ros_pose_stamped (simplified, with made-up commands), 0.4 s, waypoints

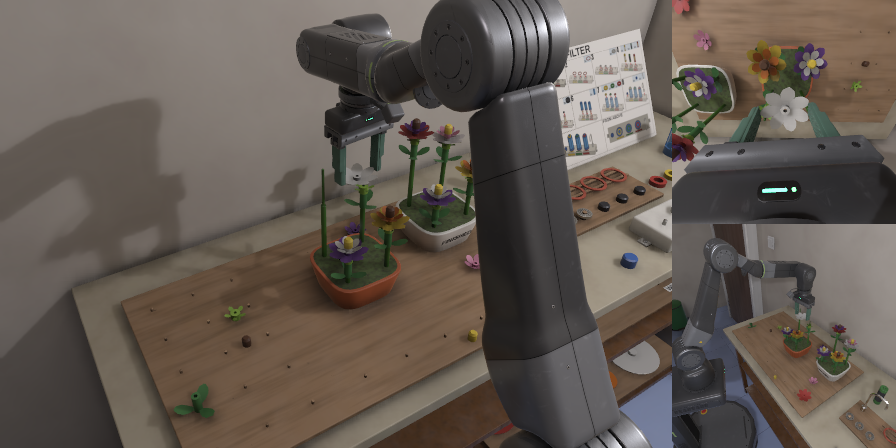R 623 104 269, 0 0 -100, -45 90 0, 68. Base. Camera -200 301 794, 78 -15 -60, -19 -98 0
pose: {position: {x: 0.6231, y: 0.1039, z: 0.2688}, orientation: {x: 0.229, y: -0.973, z: -0.002, w: 0.001}}
gripper: {position: 0.0680}
base: {forward: 0.0000, left: 0.0000, turn_left: 0.000}

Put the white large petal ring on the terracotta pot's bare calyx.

pose: {position: {x: 0.6617, y: 0.0822, z: 0.2688}, orientation: {x: 0.225, y: -0.974, z: 0.000, w: -0.001}}
gripper: {position: 0.0665}
base: {forward: 0.0001, left: 0.0000, turn_left: 0.000}
